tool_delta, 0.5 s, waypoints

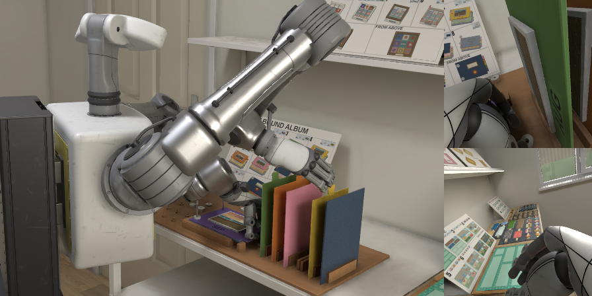R 248 413 1315, 65 65 39, 55 -5 -83, 12, tips 16 36 134, 25 65 135, 6 65 135, -12 66 131. L 125 659 1533, 23 96 -19, -64 0 -77, 11, tips 17 -32 123, 18 -70 124, 7 -47 80, -11 -44 71. Base. Camera 697, 1 26 97, 100 -3 0

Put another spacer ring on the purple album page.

R500500500500500500501t500500500r500500500 L500501526500500500501t500500500i500500500m500500500r500500500 B500500500
